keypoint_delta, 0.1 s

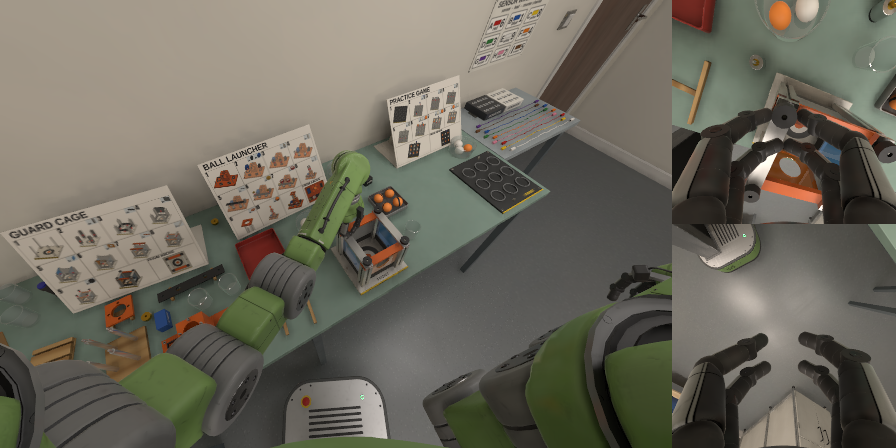R 600 536 166, 0 100 0, 31 0 95, 32, tips 18 -24 146, 18 24 147, -18 24 147, -18 -24 147. L 33 674 463, 0 100 0, 64 0 77, 25, tips 18 21 147, 18 -20 147, -18 -8 143, -18 7 143. Base. Camera 843, 0 81 58, 100 0 0

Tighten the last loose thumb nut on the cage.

R500500500499500497502501505t500500500i500500500m500500500r500500500 L504500508484500512516500486t500502500i500498500m500497500r500503500 B500500500
